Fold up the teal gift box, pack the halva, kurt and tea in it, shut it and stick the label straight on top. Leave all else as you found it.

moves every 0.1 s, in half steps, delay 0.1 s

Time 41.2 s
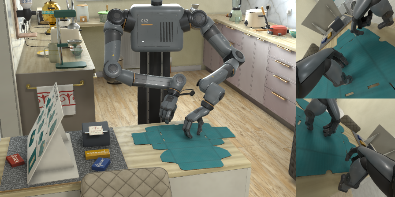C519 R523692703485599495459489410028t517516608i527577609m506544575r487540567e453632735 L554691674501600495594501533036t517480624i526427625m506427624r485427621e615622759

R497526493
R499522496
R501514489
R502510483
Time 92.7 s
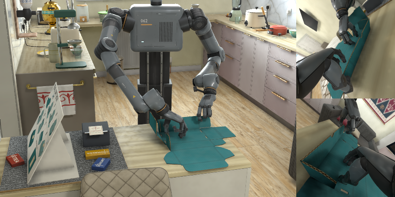C519 R530690667501600495599500517043t517517624i526577624m506577624r487540567e450598707 L571688698505597477542519589028t517484608i527423609m506456575r487460567e603630812

Ri501509501 L500496452503532495500
L491490453504534492500
L480488457502534493500
Ri501510501 L471492461501534494500e539472430
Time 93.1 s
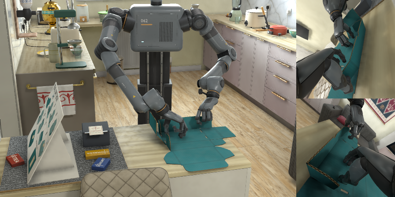C519 R530690667501600495599500517043t517517624i526576624m506577624r487540567e450598707 L568686689505597477564515576029t518485608i527423609m506456575r487460567e618624796

Rt502504499 L465496469499534493500t499499500e527478437
L461498477498534491500e519482444
L457502488497534490500
L456506497497534490500
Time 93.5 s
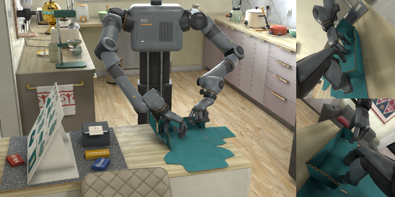C519 R530690667501600495599499517043t517517623i526576624m506577624r487540567e450598708 L559685685505596473582511556028t517485608i527423609m506456575r487460567e622620783

L459510507494532489500
Ri501510501 L461512516491530489500
Rt502504500 L465516523490526490500t501499500
L472518523490520490500
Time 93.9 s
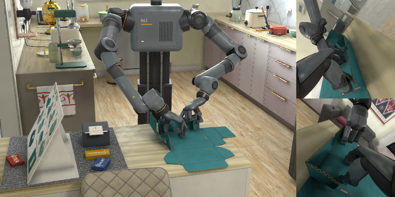C519 R530690667502600495599499517043t517517623i526577624m506577624r487540567e450598708 L551686689507594466593507537028t516484608i527423609m506456575r487460567e623619780

L486514511
Ri501511501 L497508500500502500500
hold
Rt502504501
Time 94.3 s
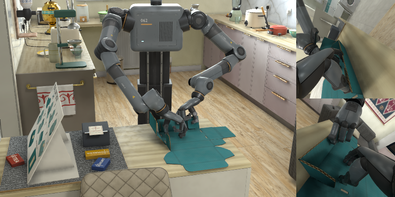C519 R530690667502600495599499517043t517517623i526577624m506577624r487540567e450598708 L548688692507592462595505531028t517484608i527423609m506456575r487460567e622620781

Lt501500499
hold
L505506493500500500500
hold
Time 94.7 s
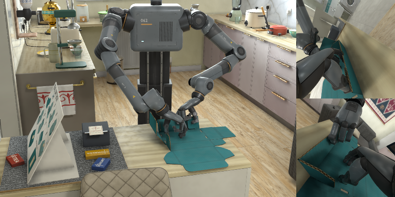C519 R530690667501600495599500517043t517518624i526577625m506577624r487540567e450598708 L548688692507592462595505531027t518484607i527423609m506456575r487460567e622620781

Rt502503500 Lt500501500
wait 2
Rt502502500 L521496478508488507500
L538486461513476513500t500501500
L544476462513474513500
